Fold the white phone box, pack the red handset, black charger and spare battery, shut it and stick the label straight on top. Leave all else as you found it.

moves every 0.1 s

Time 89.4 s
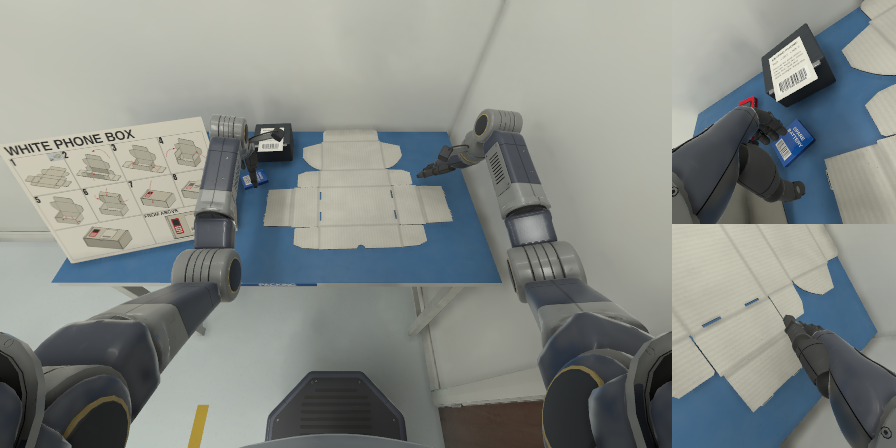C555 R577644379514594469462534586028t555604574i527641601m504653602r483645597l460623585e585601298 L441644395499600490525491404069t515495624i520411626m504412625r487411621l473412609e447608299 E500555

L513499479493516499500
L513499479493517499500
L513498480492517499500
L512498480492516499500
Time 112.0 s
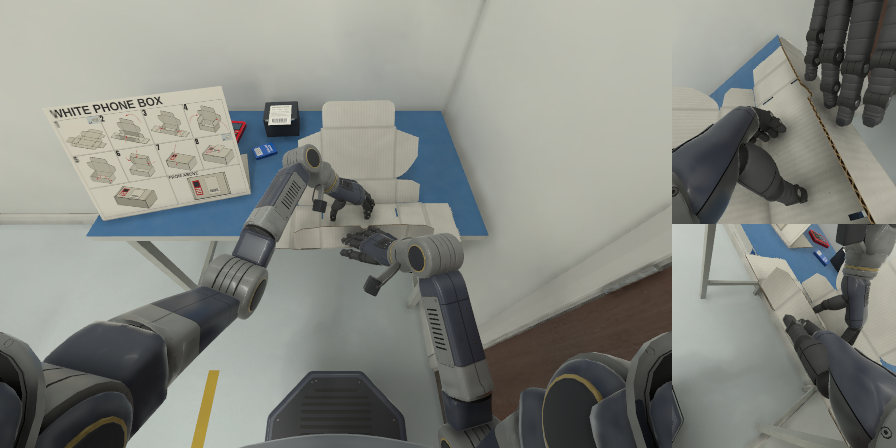C555 R523650325504600493442508581028t556604574i527643597m505650606r485639603l460624583e557632243 L512656368501600501401501487081t515502625i521407625m504406625r487405621l472404607e458611297 E500555

R499502521493500495500r496507492
Rm499504494r496506493l500499501
Rm498504493r497504496l500500499 Lt500492501i500503500
R500501500m497505492r498503496 Lt500494500i500502500m500501500
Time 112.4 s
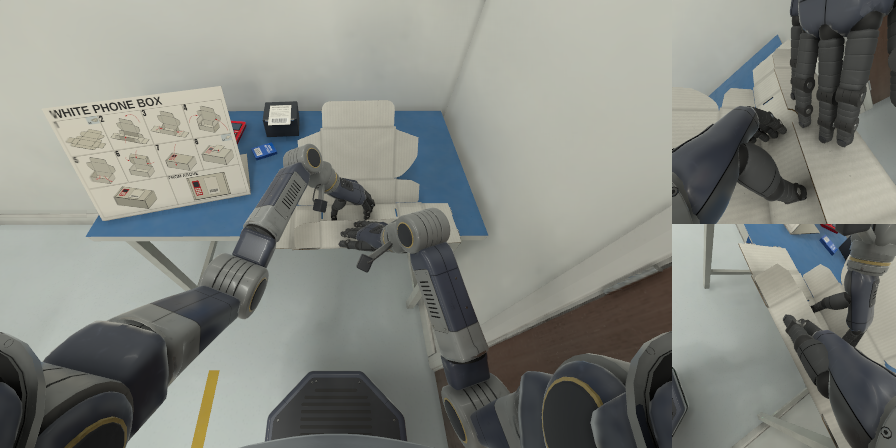C555 R523650329509599488442515580028t556604574i527643597m506650606r482647595l461622586e559632253 L512656368501600501401501487077t515499625i521409626m504406625r487405621l472404607e458611297 E500555

R500500490504501503500m497505492r498503496l499501498 Lt501496500i500501500
R501500477509501506500m497505492r499502498 Lt501498500i500499500
R502502467510500507500m499502497r499503497
R502505464508500507500m501500499r500501500l500502498 Lt500499500m500500501
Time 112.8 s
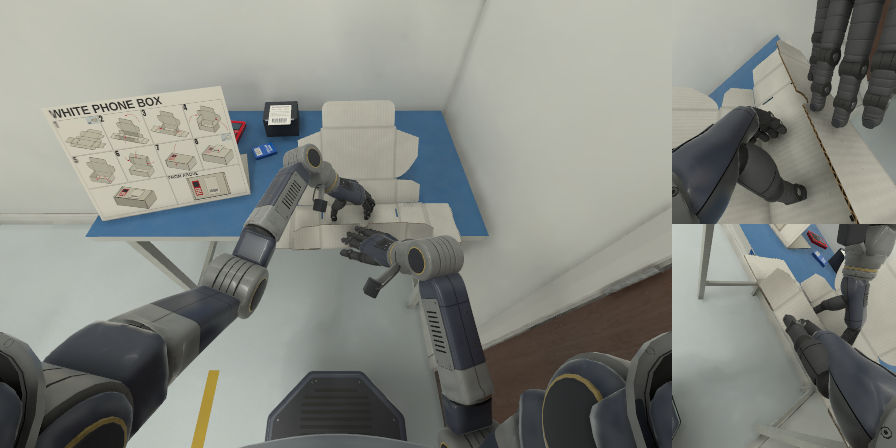C555 R523650323502600497442504582029t556604574i527643597m503653603r481650592l460621588e553631234 L512656368501600501401501488077t515499625i521409626m504406625r487405621l472404607e458611296 E500555

R502506463505500507500r500497504 Li500498500
R502505463503500506500m501501499r500496505e473477446
R502503474501500503500m500501499r501496505l500502498 Lt501500500
R501501489l500501498
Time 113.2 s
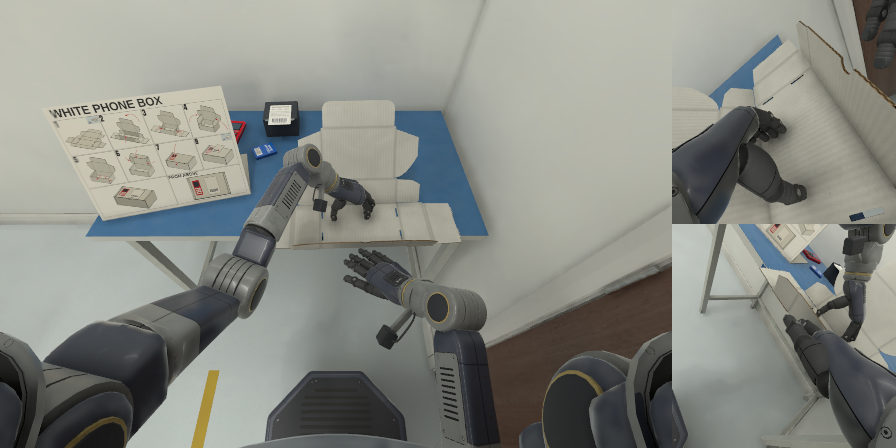C555 R524652307493600505443492582028t556604574i527643597m504651605r481646596l460623585e543623212 L512656368501600501401501487078t515499624i521407626m504406625r487405621l472404607e459611297 E500555

Rm500502497 Lt500501500
Rm500501498
Rm500502497l500501499
Rm500501499
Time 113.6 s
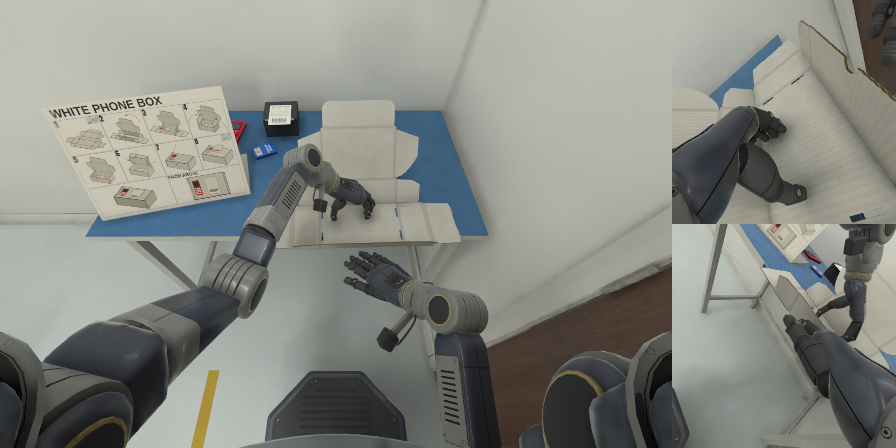C555 R524652307493600504443493582027t556604574i527643597m504650607r482645597l461622587e543623211 L512656368501600501401501487078t515500624i521407626m504407625r487405621l472404607e458611297 E500555

R499500500m500501499l499502498
Rm500501499l499501498
R499501500m500502498l499501498
Rm500503496
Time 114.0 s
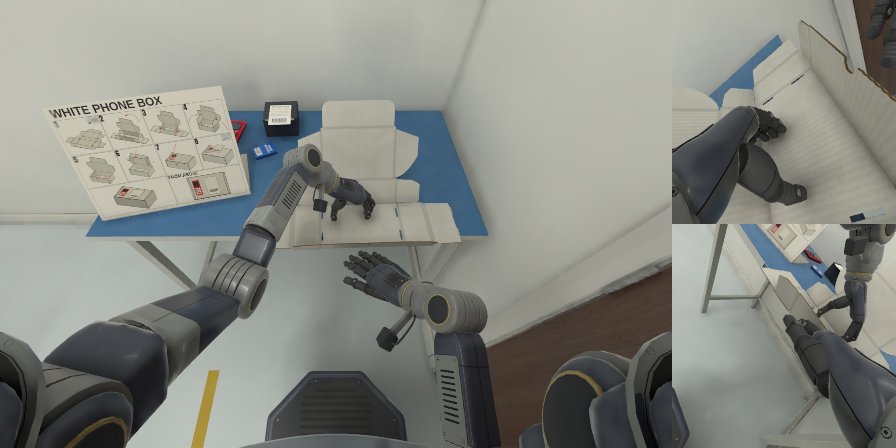C555 R523652307493600504443493582028t556604574i527643597m504651605r482645597l460622586e543623211 L512656368501600501401501487078t515500624i521407626m504407625r487405621l472404607e458611297 E500555

Rm500501498l500501498 Lm500499500
hold
Rt501499500l500501499
Rt516486509i499493508m501501499r501495505l500501499
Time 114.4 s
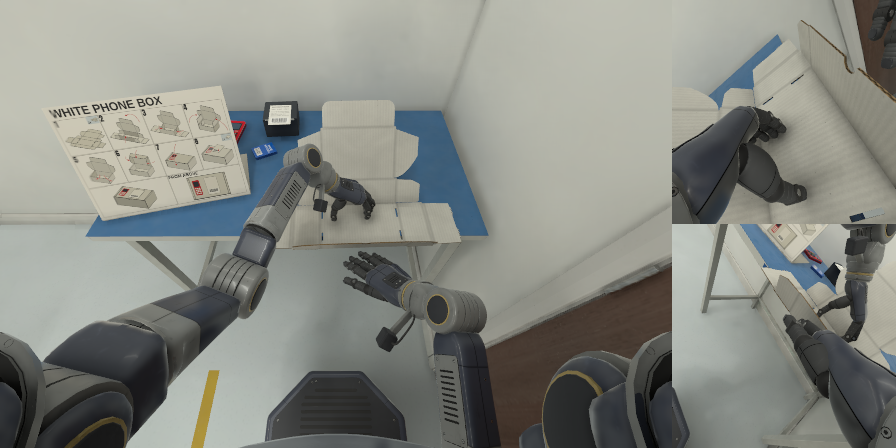C555 R523652307493600504443493582027t556604574i527643597m504649607r482645597l460621588e543623211 L512656368501600501401501487078t515500624i521407626m504407625r487405621l472404607e458611297 E500555

Rt523458527i498482517m501488509r502462522l501487510
Rt507429543i498474521m502473515r505415512l509446517
Rt466410543i498474517m502461516r507404471l517421491
Rt445422526i499480511m501472509r506434449l515434463
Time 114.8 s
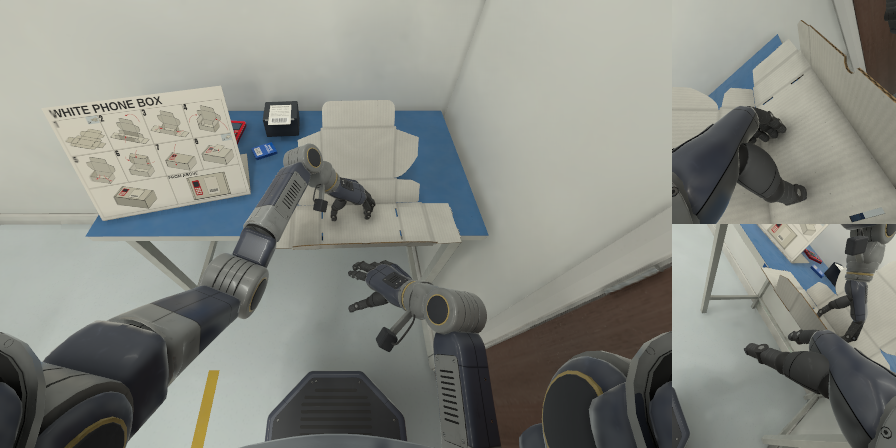C555 R523652307493600504443493582067t568539616i525618618m506623622r487563610l465569603e543623211 L512656368501600501401501487078t515500624i521407626m504406625r487405621l472404607e458611297 E500555

Rt452454509i499487506m500483503r503477456l514470457
Rt475475498
Rr500500495l501500493
R507495503500501501500t493503499i500491501m500492500l501500498
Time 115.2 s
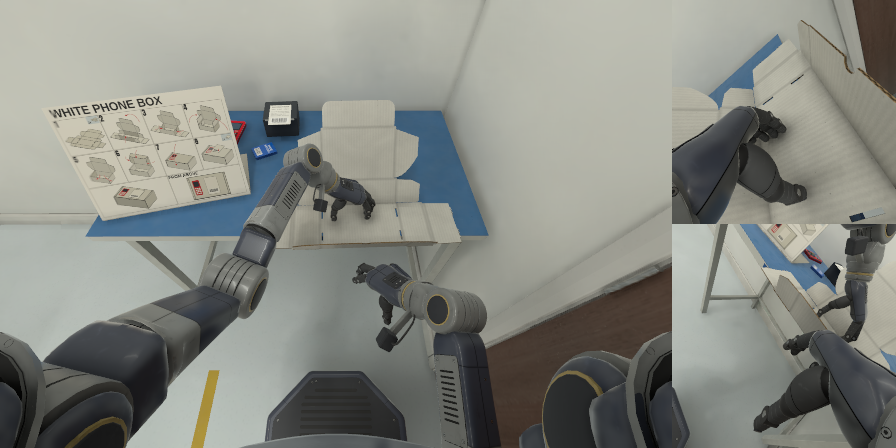C555 R523652307493600504443493582096t520489624i524606624m506607625r490540567l478538561e543623211 L512656368501600501401501487078t515500624i521407626m504406625r487405621l472404607e458611297 E500555

R524483511499503502500t495506500i500492501m500488500
R538473519498504502500t496512501i500488501m500487501
R543471523498504502500t499510500i500488500m500487500
R543473524498505502500i500488500m500488500
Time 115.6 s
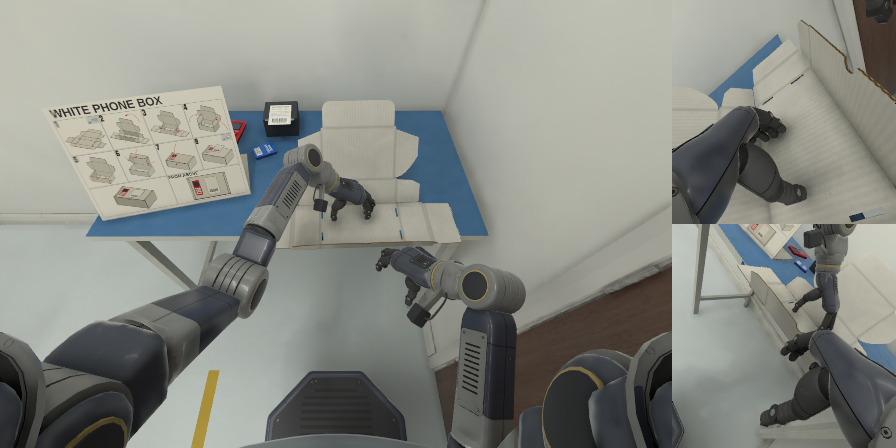C555 R537643314490599502447493584077t515500625i524592626m506592626r490540566l479539560e546629226 L512656368500600501401501487078t515500624i521406626m504406625r487405621l472404607e459611297 E500555

R542477527498505502500t500505500i500489500m500488500
R540482532499505502500t500507500i500488500m500488500
R538487536499504502500t500511500i500494500m500495500
R536492539498504502500t500511500i500495500m500495500
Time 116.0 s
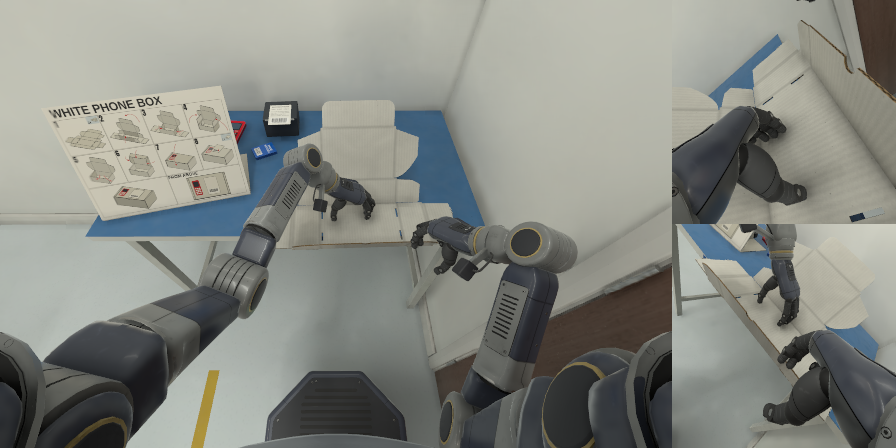C555 R555634328487599501453493588054t515509625i524578626m506578625r490540566l479539560e557632248 L512656368501600501401501487078t515500624i521407626m504406625r487405621l472404607e458611297 E500555

R534495542498505502500t500501500m500498500
R529498544499505502500t501511499i499491499m500491498r500500498l500501498
R522501545499505501500t500504500i500498500m500498500r500501500l500501500
R516504545499505501500r500500501
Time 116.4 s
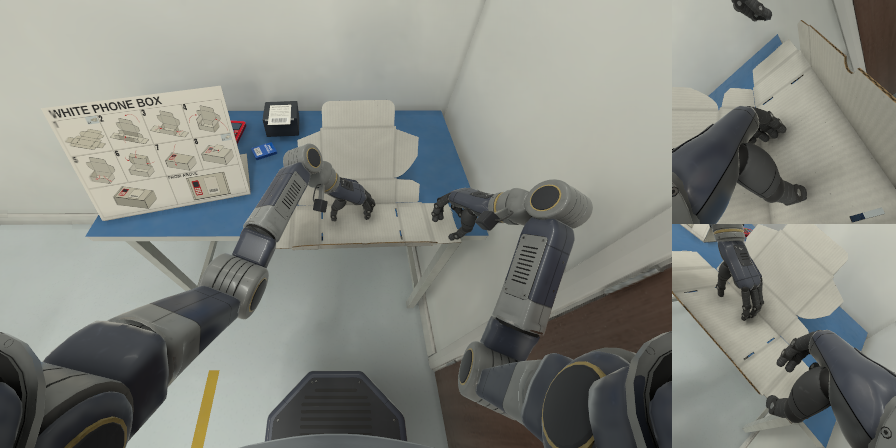C555 R567634347483599499460494591038t516519624i523572625m506572624r490540565l478539559e568628266 L512656368501600501401501487078t515500624i521407626m504407625r487405621l472404607e458611296 E500555

R510506546499504501500r500500501
R506507546500504501500
R503508546500504501500e511484527
R503510546500505501500
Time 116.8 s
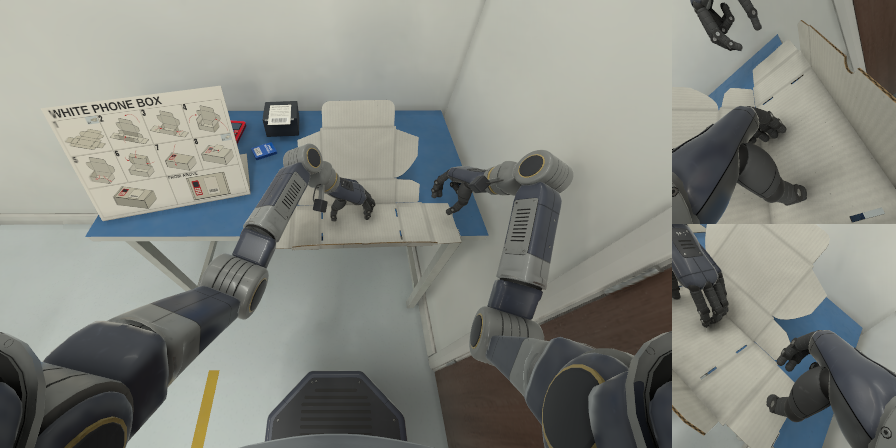C555 R571636367481598497465496594042t515518625i524575626m506575625r490540566l478540560e574621279 L512656368501600501401501487078t515500624i521407626m504407625r487405621l472404607e458611296 E500555

R502510547500505501500
R502510547499504501500
R502509547499504501500
R501508539500504501500
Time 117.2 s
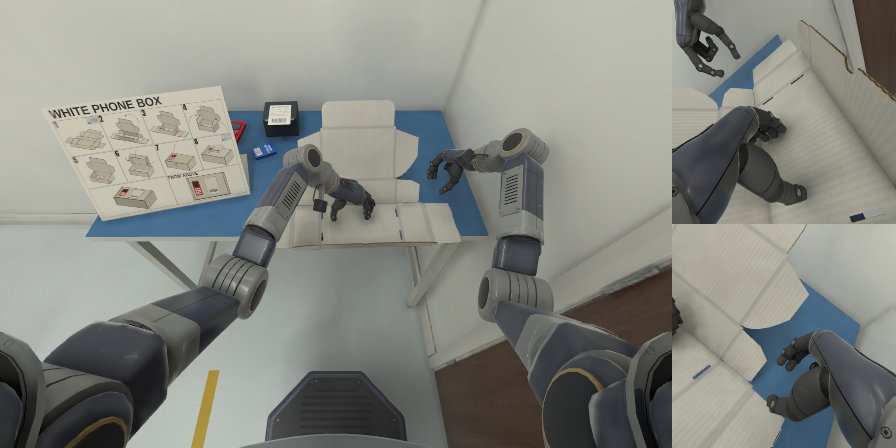C555 R572640388478597496471497596042t515518625i524575626m506575625r490540566l479540560e576611293 L512656368501600501401501487078t515500624i521407626m504407625r487405621l472404607e458611296 E500555

R500505520
R499502505
hold
hold
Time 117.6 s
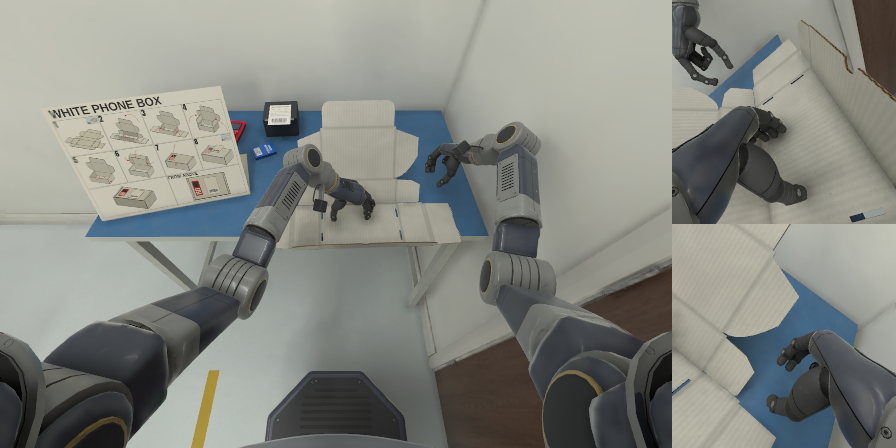C555 R573641393477597497473497596042t515518625i524575626m506575625r490540566l479540560e576607297 L512656368501600501401501487078t515500624i521407626m504407625r487405621l472404607e458611296 E500555

hold
R490512498499499503500
R482522497498498507500
R480524495498497508500
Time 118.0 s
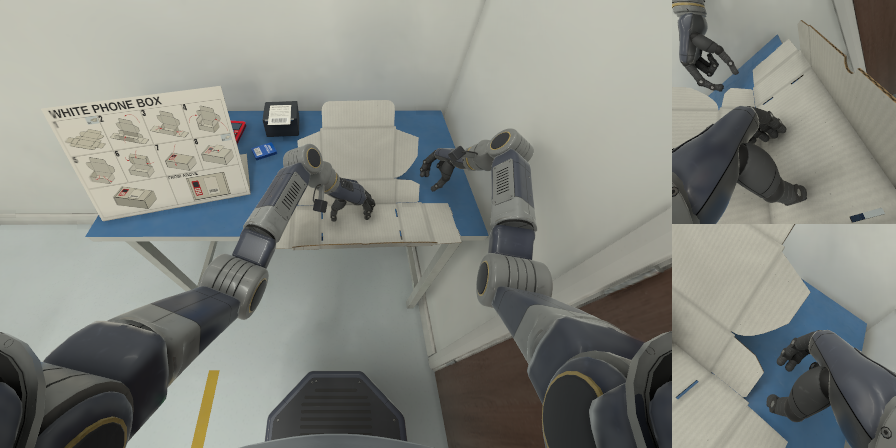C555 R570645393474596496472497596042t515518625i524575626m506575625r490540566l479540560e575608297 L512656368501600501401501487078t515500624i521407626m504407625r487405621l472404607e458611296 E500555

R482519492499498507500
R487509481
R493498471500501501500
R494493467500503500500
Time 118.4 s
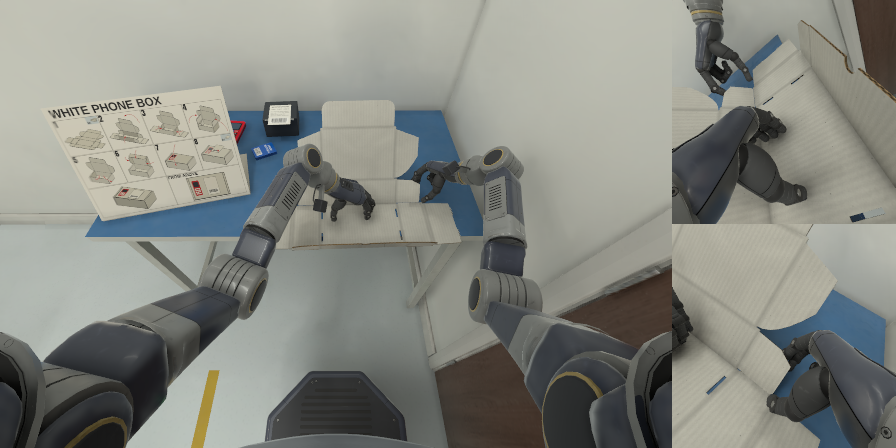C555 R563651385467594494471496596042t515518625i524576626m506575625r490540566l479540560e572615290 L512656368501600501401501487078t515500624i521407626m504407625r487405621l472404607e458611296 E500555

R492493467500503501500
R488494468500504501500
R485494471501505500500
R478494478502506500500
